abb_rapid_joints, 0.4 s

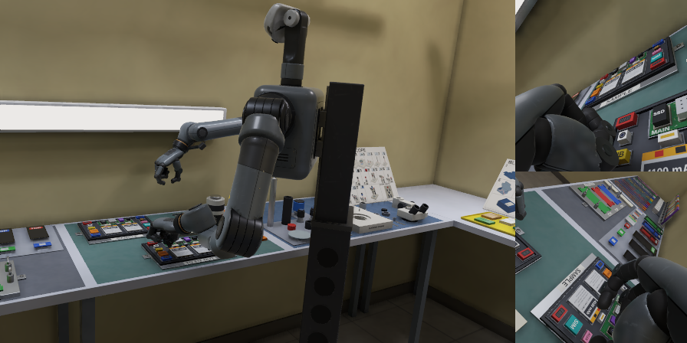R joints 26 75 -42 121 77 -45 -9, 514 -210 172, 0 0 -100, 59 81 0, 16, tips 17 24 107, 26 69 109, 6 44 74, -13 40 67. L joints -2 39 -61 108 -47 -42 82, 421 43 37, 37 -12 -92, -88 27 -39, 0, tips 36 -64 79, 21 -15 93, 6 -44 75, -13 -40 67. Torso joints 699. Base. Camera -150 1271 588, 21 -96 -21, -97 -23 8
T_ROB_R: MoveAbsJ [25.9,75.5,-41.8,120.6,77.0,-45.3,-9.2], vmax, fine, tool0;
T_ROB_R: g_MoveTo 16.2;
T_ROB_R: Set_thumb [17.4,23.7,107.4];
T_ROB_R: Set_index [26.0,69.0,109.3];
T_ROB_R: Set_middle [5.6,43.8,74.4];
T_ROB_R: Set_ring [-13.1,40.0,66.7];
T_ROB_L: MoveAbsJ [-2.1,39.3,-61.2,108.5,-47.1,-42.2,82.4], vmax, fine, tool0;
T_ROB_L: g_MoveTo 0.0;
T_ROB_L: Set_thumb [35.6,-64.3,78.6];
T_ROB_L: Set_index [21.3,-15.0,93.0];
T_ROB_L: Set_middle [5.6,-43.8,75.1];
T_ROB_L: Set_ring [-13.1,-40.0,66.6];
Set_torso [699.4];
Set_base [0.0,0.0,0.0];

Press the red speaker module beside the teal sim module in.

T_ROB_R: MoveAbsJ [25.9,75.5,-41.8,120.6,76.9,-45.3,-9.1], vmax, fine, tool0;
T_ROB_R: g_MoveTo 16.6;
T_ROB_R: Set_thumb [17.5,23.4,107.4];
T_ROB_R: Set_index [26.6,69.0,109.2];
T_ROB_R: Set_middle [5.6,43.4,74.0];
T_ROB_R: Set_ring [-13.2,40.0,66.8];
T_ROB_L: MoveAbsJ [-2.9,37.3,-60.6,103.0,-51.6,-38.9,86.5], vmax, fine, tool0;
T_ROB_L: Set_thumb [27.6,-41.9,88.4];
T_ROB_L: Set_index [23.3,-44.8,115.4];
T_ROB_L: Set_middle [5.6,-44.1,75.3];
T_ROB_L: Set_ring [-13.1,-40.0,66.5];
